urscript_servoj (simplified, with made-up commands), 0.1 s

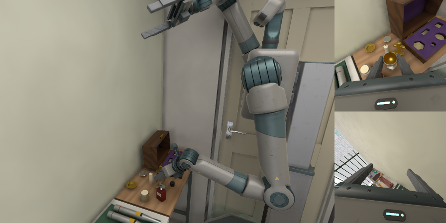R joints 150 -5 -102 101 76 -28 117, 451 354 776, 49 76 -42, 59 -65 -48, 128. L joints -20 2 8 125 27 -67 149, 457 225 75, 65 -28 -71, -40 -92 0, 50. Torso joints 796. Camera 83 956 661, 41 -87 -28, -90 -43 3
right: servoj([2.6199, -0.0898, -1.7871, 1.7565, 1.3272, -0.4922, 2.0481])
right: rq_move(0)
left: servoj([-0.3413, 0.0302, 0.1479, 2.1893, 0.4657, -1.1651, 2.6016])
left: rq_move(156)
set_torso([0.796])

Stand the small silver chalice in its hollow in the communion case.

left: servoj([-0.3339, 0.0389, 0.1360, 2.2732, 0.4618, -1.2517, 2.6352])
left: rq_move(177)
